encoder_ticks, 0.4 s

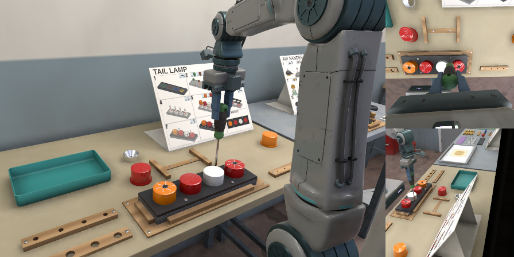R joints 11 3 -6 103 0 74 -22, 446 -121 1074, 0 0 -100, 7 -100 0, 31. Torso joints 431. Base. Camera -117 388 1351, 74 -55 -40, -57 -82 6
2175,2084,1976,3220,2049,2889,1801,31,431,0,0,2048

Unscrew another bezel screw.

2194,2087,1994,3224,2048,2881,1172,0,430,0,0,2048
